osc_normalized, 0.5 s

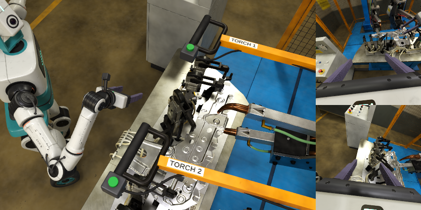R 481 -305 1191, 61 43 -67, 68 -71 16, 88. L 387 254 1378, 66 -45 -60, -60 -80 -5, 128. Camera 325 -969 2230, 21 47 -86, 94 -33 5

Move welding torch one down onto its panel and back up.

[0.285, 0.078, 0.471, -0.442, -0.255, -0.111, -0.26, 0.000, 0.000, 0.000, 0.000, 0.000, 0.000, -1.00]
